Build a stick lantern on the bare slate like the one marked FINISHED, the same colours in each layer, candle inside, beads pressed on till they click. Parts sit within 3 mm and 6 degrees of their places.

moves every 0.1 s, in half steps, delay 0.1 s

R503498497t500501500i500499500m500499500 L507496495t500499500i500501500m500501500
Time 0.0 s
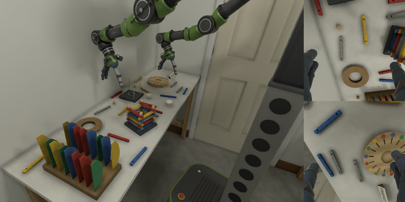C530 R536605560500600500423500564126t500425646i512574647m488574647e586519520 L451595474500600500577500436126t500575645i512426647m488426647e502502439

R503508490503492503500t500509500i500491500m500491500 L497500493504508505500t500491500i500509500m500509500
R500526478507478508500t500512500i500488500m500488500 L483506489511522511500t500488500i500512500m500512500
R496542461510460515500t500511500i500489500m500489500 L473514480515542518500t500489500i500511500m500511500
R490548440514442520500t500510499i500490499m500490499 L466516468519560523500t500489500i500511500m500511500
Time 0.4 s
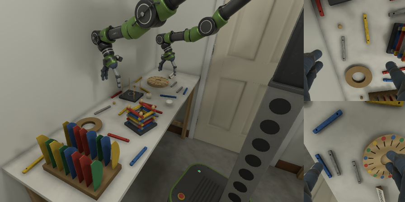C530 R536608559498600502419497559111t500435646i512563647m488563647e587521518 L449596473497600503573504432112t500565646i512436647m488436647e503505437

R481536422516428524500t500511500i500489500m500489500 L476510454516576526500t500489500i500511500m500511500
R474514405517418528500t500511500i500489500m500489500 L493498438513584527500t500489500i500511500m500511500
R472482393520412529500t500512500i500488500m500488500 L522480429505588524500t500489500i500511500m500511500
R476452383520410529500t500511500i500489500m500489500 L549460428500590522500t500489500i500511500m500511500
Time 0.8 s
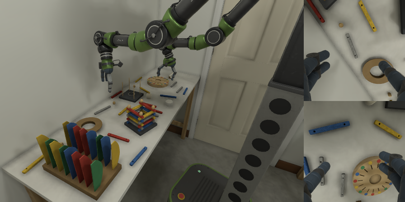C530 R532613547483598506404482523086t500448646i512551647m488551647e595532505 L445597467488598515539519410086t500552646i512449647m488449647e514522428

R491422381523410526500t500511500i500489500m500489500 L571436434498592518500t500489500i500511500m500511500
R508398388525412525500t500511500i500488500m500488500 L587414441500592517500t500489500i500511500m500511500
R524382394527412520500t500512500i500488500m500488500 L597398441503594518500t500489500i500512500m500512500
R537374402527410513500t500512500i500488500m500488500 L605388438506594521500t500488500i500512500m500512500
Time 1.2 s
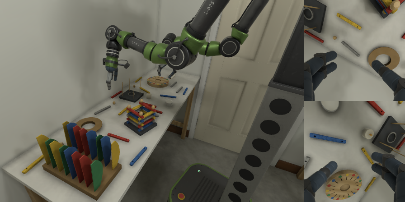C530 R530601529466594505409469472058t500462646i512537647m488537647e611542489 L455588456488597523489521403060t500539646i512462647m488462647e533537415

R547370409526408507500t500512500i500488500m500488500 L605386434506592526500t500488500i500512500m500512500
R554372417526406501500t500506499i500495499m500495499 L600388432504586528500t500487500i500512500m500512500
R561380425526410494500t500517494i500486496m500486496 L587400437504574528500t500494498i500505499m500505499
R565388434526414490500t500505499i500496499m500496499 L571416445504558526500t500483494i500514496m500514496
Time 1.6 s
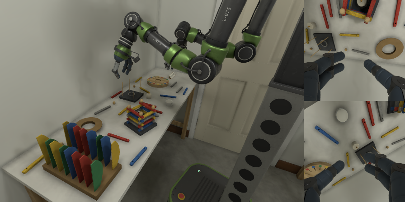C530 R536581514461592500436473428034t500474645i512525646m488525646e627546480 L471570446488594531442519421031t500524646i512476647m488476647e554545401

R561406447523426487500t500513496i500490498m500490498 L548442462501538519500t500495499i500504499m500504499
R553424460519440488500t500494503i500503502m500503502 L528466478501522513500t500487496i500510497m500510497
R538448477514458491500 Lt500504502i500498501m500498501
R523470487 Lt500507503i500497502m500497502
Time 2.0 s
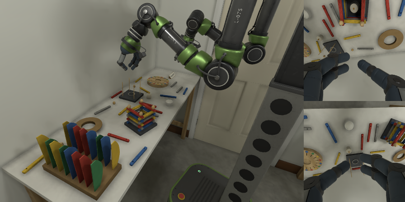C530 R546566506467594497469486406021t500481644i512519646m488519646e636546478 L479561440485593535425512436011t500513642i512485644m488485644e566546393

L502498499500500500500
Rt500499500 Li500497501m500497501
Ri500501500m500501500 Lt500501500
hold
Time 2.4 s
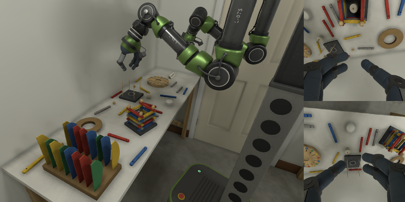C530 R548564505469595497475489404029t500476646i512522647m488522647e638546477 L479561440485593535424512436024t500521646i512480647m488480647e566546392

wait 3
L503498501
L504498500
hold
R504498499 L504498499
hold
hold
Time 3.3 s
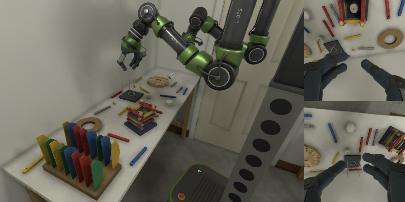C530 R548564505469595497475489404030t500476645i512523647m488523647e638546477 L479561440485593535424512436024t500521645i512480646m488480646e566546392

hold
B501500500
B508497501
B520492502
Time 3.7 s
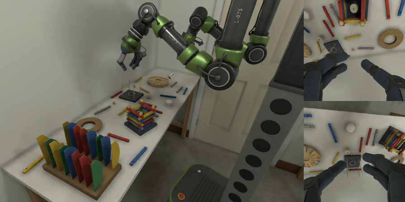C530 R548564505469595497475489404030t500476645i512523647m488523647e638546478 L479561440485593535424512436024t500521645i512480646m488480646e566546393

B533488504
B542485505
B548483506
B549482506
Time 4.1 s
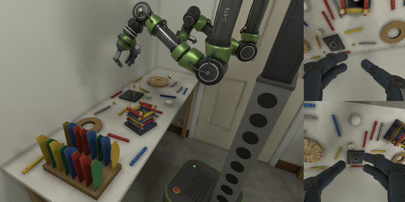C530 R539563517469595497476489404030t500476645i512523647m488523647e630546489 L471561452485592535425512435024t500521645i512480646m488480646e560546404

B545484506
B537487504
B526490503
B513495502
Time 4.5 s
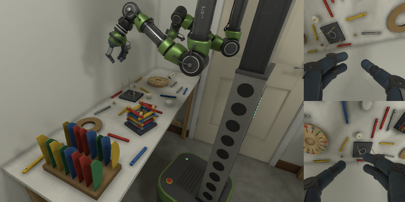C530 R526564535469595496478488403030t500476645i512523647m488523647e618546507 L459561468485593534426512434024t500521645i512480646m488480646e549546421

hold
hold
R501498496
hold
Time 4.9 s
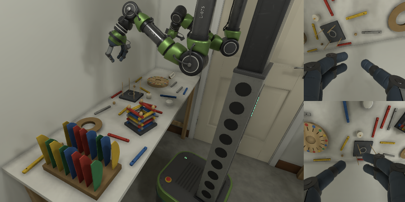C530 R526563534469595496478489403030t500476645i512523647m488523647e617546510 L460561468484592535426512434024t500521645i512480646m488480646e548546423

hold
hold
hold
hold
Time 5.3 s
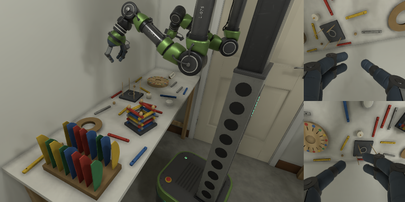C530 R525564535469595496478489403030t500476645i512523647m488523647e616546510 L458561469485593534426512434024t500521645i512480646m488480646e547546423

hold
hold
hold
hold
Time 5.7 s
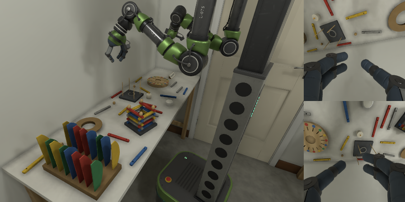C530 R526564535469595496478489403030t500476645i512523647m488523647e616546511 L459561468484593535426512434024t500521645i512480646m488480646e548546423

hold
R502500499
R504506499e500506500 L504506499e500506500
R504516499e500518500 L504516499e500518500
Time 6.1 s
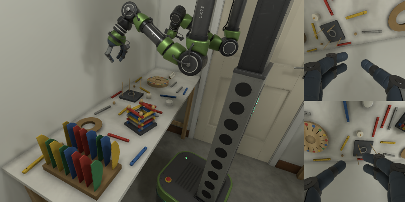C530 R525564535469595496478489403030t500476645i512523647m488523647e616546511 L459561469484593534426512434024t500521645i512480646m488480646e548546423

R504530499e500534500 L504532499e500534500
R502546499e500546500 L502546499e500546500
R502560499e502554499 L502558499e502554499
R502568499e504556501 L502566499e504556499
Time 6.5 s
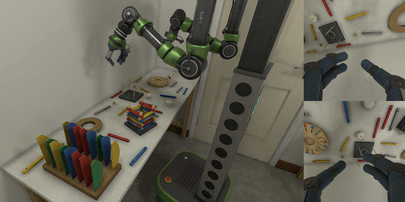C530 R526571535469595496478489403030t500476645i512523647m488523647e617552511 L459568468484593534426512434024t500521645i512480646m488480646e548552423

R502566499e504556499 L502564499e504558499
R502560499e502556499 L502560499e502556499
R504554499e500556500 L502554499e500556500
R504554499e498556501 L502554499e498556501
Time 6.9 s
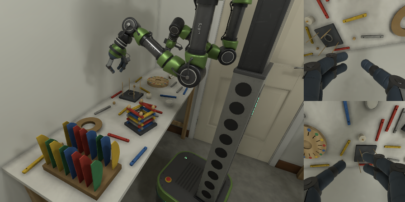C530 R526580535469595496478489403030t500476645i512523647m488523647e617559510 L459577469484593534426512434024t500521645i512480646m488480646e548559423

R502554499e500556500 L502554499e500556500
R502554499e498556501 L502552499e498556501
R502554499e498556501 L502554499e500556500
R502554499e498556501 L502554499e500556500
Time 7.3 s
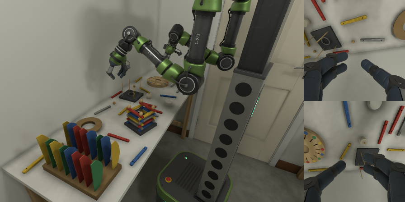C530 R526588535469595496478489403030t500476645i512523647m488523647e617568510 L459586469484593534426512434024t500521645i512480646m488480646e548568423

R502554499e498556501 L502554499e500556500
R502556499e500556500 L502554499e500556500
R502552499e498556501 L502552499e498556501
R502554499e498556501 L502552499e498556501
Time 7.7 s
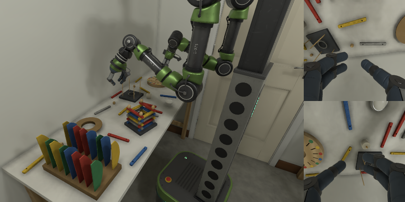C530 R526597535469595496478489403030t500476645i512523647m488523647e617577510 L459595469484593534426512434024t500521645i512480646m488480646e548577423

R502552499e498556501 L502552499e498556501
R502552499e498556501 L502552499e498556501
R502544499e494556500 L502544499e494556502
R502532499e494546500 L502532499e495546504
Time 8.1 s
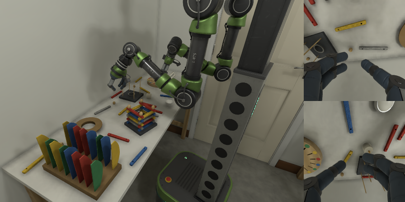C530 R526606535469595496478489403030t500476645i512523647m488523647e617586510 L459603469484593534426512434024t500521645i512480646m488480646e548586423

hold
hold
hold
hold
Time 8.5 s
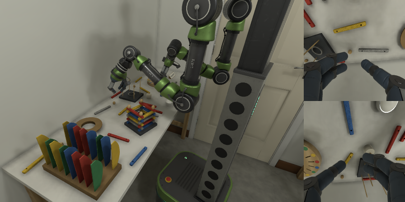C530 R526609535469595496478489403030t500476645i512523647m488523647e616591511 L459606469484593534426512434024t500521645i512480646m488480646e547591424

L503510473497500499500
R504504499 L504520446495498498500
R515516495502498493500 L504534408489496493500
R528534488503496484500 L505544382484494491500
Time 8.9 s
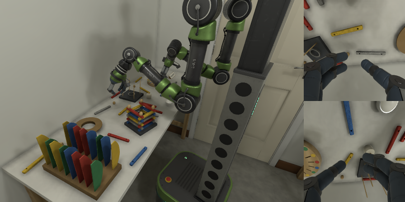C530 R526609535469595496478489403030t500476645i512523647m488523647e616591511 L459608464485593533427512433024t500521645i512480646m488480646e549591423

R544558480506492468500 L508554359476492487500
R555578475508490455500 L509560349471490485500
R565586473508490455500 L511562344469488483500
R568584476506492462500 L510562342469488483500
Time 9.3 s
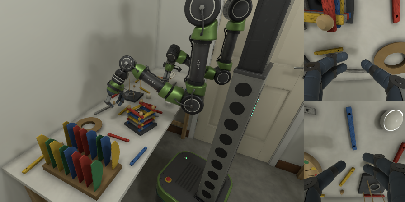C530 R533619532486599498481495402030t500476645i512523647m488523647e618591510 L460617442491597521430509429024t500521645i512480646m488480646e554591421

R557576482504494475500 L514558339469488485500
R540564488 L515554336472488486500
R523544494 L517550342478492491500
L516548352483494493500
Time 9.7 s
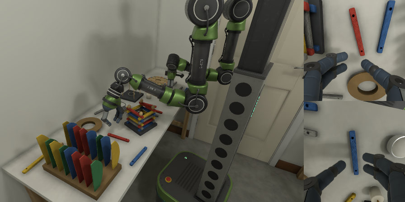C530 R541630529500600500483500401030t500476645i512523647m488523647e623591511 L461626416498600506436503424024t500521645i512480646m488480646e557591423

L514548383
L509546416
L506534451
L504520475
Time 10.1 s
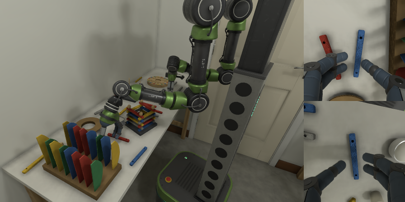C530 R542632529500600500484500401030t500476645i512523647m488523647e624591511 L463634398501600501437501422024t500521645i512480646m488480646e558591425

hold
hold
L502500499
hold
R500502500
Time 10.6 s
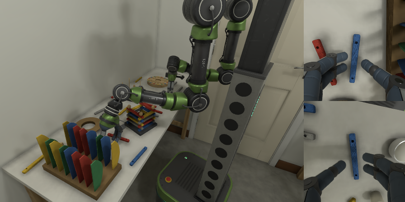C530 R542632529500600500484500401030t500476645i512523647m488523647e624591511 L463635396500600500437500422024t500521645i512480646m488480646e558591425

R494510500
R486522503
R486536503
R489544504
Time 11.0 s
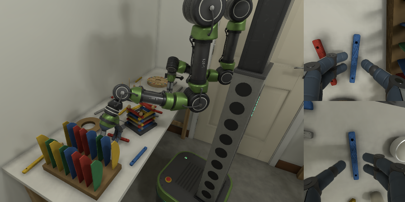C530 R540634529500600500484500401030t500476645i512523647m488523647e623591511 L463635396500600500437500422024t500521645i512480646m488480646e558591425

R494546502
R498542501
R500530500
hold
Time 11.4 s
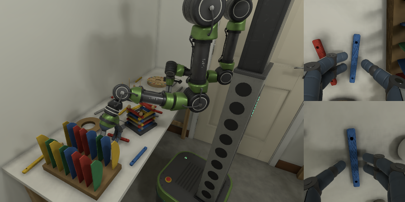C530 R539642530500600500484500401030t500476645i512523647m488523647e622591511 L463635396500600500437500422024t500521645i512480646m488480646e558591425

R502506499
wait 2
R503502501
R503500501t500504500i500496500m500496500
hold
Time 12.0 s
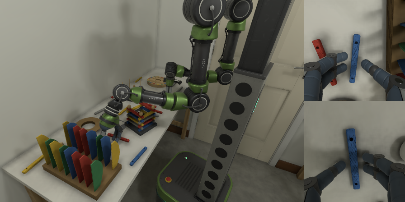C530 R539642530500600500484500401030t500476645i512523646m488523646e622591511 L463635396500600500437500422024t500521645i512480646m488480646e558591425

Rt500505500i500495500m500495500
R502500499t500505500i500496500m500495500
Rt500505500i500496500m500496500
Rt500505500i500496500m500495500
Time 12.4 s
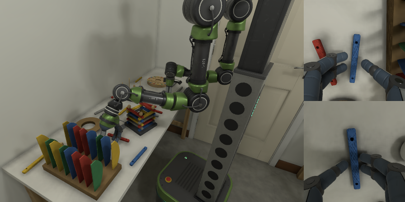C530 R539642530500600500484500401020t500481645i512518646m488517646e622591511 L463635396500600500437500422024t500521645i512480646m488480646e558591425

Rt500505500i500496500m500495500
Rt500505500i500496500m500495500
Rt500505500i500495500m500495500
Rt500501500i500499500m500499500
Rt500509496i500494497m500494497
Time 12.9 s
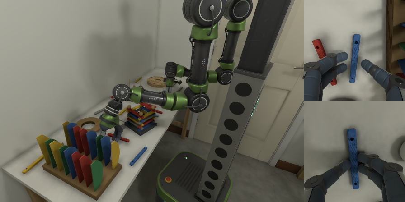C530 R539642530500600501484501401011t500485646i512514647m488513647e622591511 L463635396500600500437500422024t500521645i512480646m488480646e558591425

Rt500516492i500489495m500488494
R502496499t500521489i500484493m500484492
R500474500m500484493
R493448498500494500500t500519491
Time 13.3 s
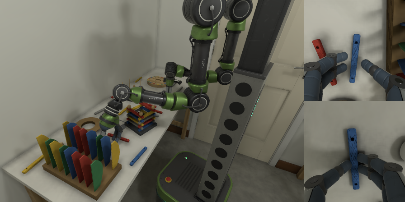C530 R539642530500600500484500401008t500487644i512513646m488512646e622591511 L463635396500600500437500422024t500521645i512480646m488480646e558591425

R465422495500474500500t500518491m500483493
R433410491500450500500i500484493
R406414486500428500500
R392426483500412500500
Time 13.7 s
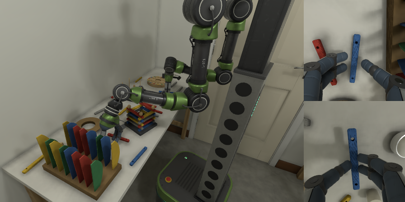C530 R535632529500600500495500400008t500487644i512513646m488512646e619591511 L463635396500600500437500422024t500521645i512480646m488480646e558591425

R386438478500402500500
R388444476500398500500
R387444474501396502500
R387442474499398503500
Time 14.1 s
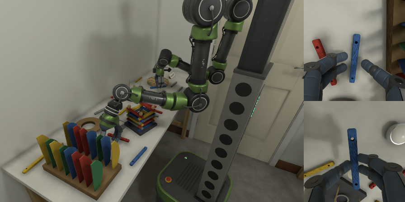C530 R515621525501600500550499413008t500487644i512513646m488512646e604591511 L463635396500600500437500422024t500521645i512480646m488480646e558591425

R385440474499406503500
R386442478499416503500
R400454482501438502500
R423470487501462502500
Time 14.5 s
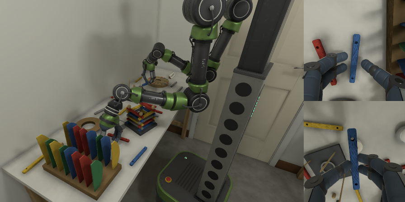C530 R499613522501600500583499444008t500487644i512513646m488512646e593589511 L463635396500600500437500422024t500521645i512480646m488480646e558591425

R452484491
R477492495499492503500
hold
hold
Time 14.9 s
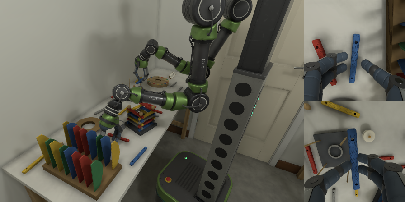C530 R488609520501600500591499459008t500487644i512513646m488512646e584586511 L463636396500600500437500422024t500521645i512480646m488480646e558591425

hold
R489500500501498502500
R477502500
R468502499500496500500
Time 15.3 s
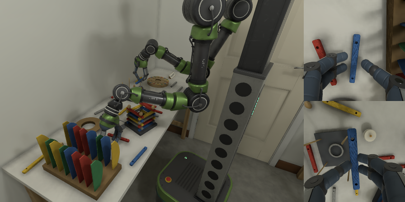C530 R488609520500600500592500460008t500487644i512513646m488512646e584586511 L463635396500600500437500422024t500521645i512480646m488480646e558591425

R470504498500496500500
R480506498t500517492m500483492
R491510499
R498514501
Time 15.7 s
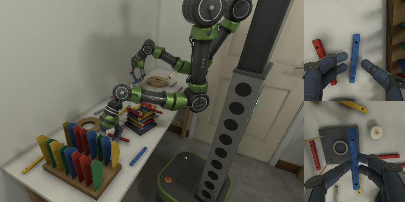C530 R483610520500600500592500462008t500487644i512513646m488512646e580584511 L463636396500600500437500422024t500521645i512480646m488480646e558591425

R503522501
R503544501
R503566501
R503584501
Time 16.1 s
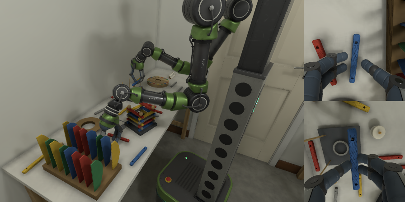C530 R482614520500600500592500462008t500487644i512513646m488512646e580585511 L463635396500600500437500422024t500521645i512480646m488480646e558591425

R503590501
R503592501
R504590499
R504570499
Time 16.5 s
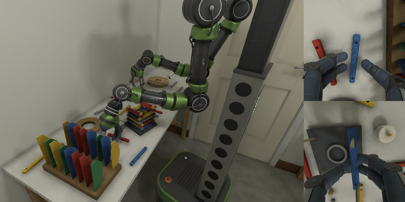C530 R482629520500600500592500462008t500487644i512513646m488512646e584586511 L463635396500600500437500422024t500521645i512480646m488480646e558591425

R502546499
R503524501
R503510501
hold
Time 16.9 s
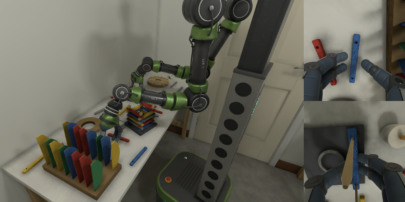C530 R482637520500600500592500462008t500487644i512513646m488512646e585586511 L463635396500600500437500422024t500521645i512480646m488480646e558591425

hold
Rt500513495i500487495m500487495
Rt500504498i500495498m500495498
Rt500499500i500501500m500501500
Rt500498500i500502500m500502500
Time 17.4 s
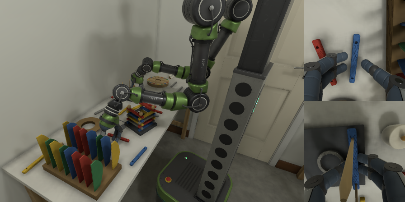C530 R482637520500600500592500462009t500487645i512513646m488512646e585586511 L463635396500600500437500422024t500521645i512480646m488480646e558591425

Rt500497500i500503500m500503500
Rt500496500i500503500m500503500
hold
Rt500496501
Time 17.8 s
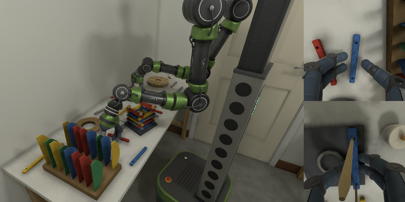C530 R482637520500600500592500462014t500485644i512516647m488516647e585586511 L463635396500600500437500422024t500521645i512480646m488480646e558591425

R503496501t500496501 L501500502
R503478501t500496501 L494506506
R508456504t500492501i500504500m500504500 L487514511
R525438517t500485501i500512500m500513500 L487522511501500502500
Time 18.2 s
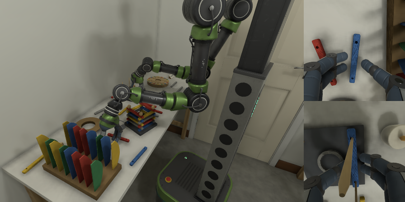C530 R482636520500600500592500462018t500482644i512518647m488517647e585586511 L463636396500600500437500422024t500521645i512480646m488480646e558591425

R550434533t500479501i500520500m500521500 L490528508
R580438555500508500500t500476501i500525500m500526500 L498528505
R605444571500518500500t500474500i500528500m500527500 L501524502t500496500i500504500m500504500
R623454584499530498500t500473500i500528500m500528500 L503516501t500495500i500505500m500505500
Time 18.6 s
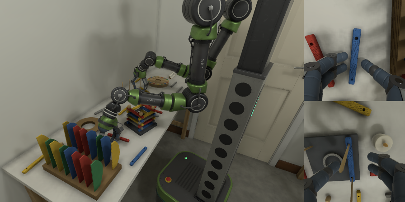C530 R488627524500600500592500461058t500461646i512536647m488536647e589588512 L461640398500600500437500422024t500521645i512480646m488480646e557591425

R632464587499538498500t500473499i500528499m500523500
R637474590499544498500t500483500i500521499m500519499 Lt500495500i500505500m500505500
R641482589500550500500t500489499m500513499 Lt500495500i500505500m500505500
R643490588500554500500m500507499 Lt500495500i500505500m500505500
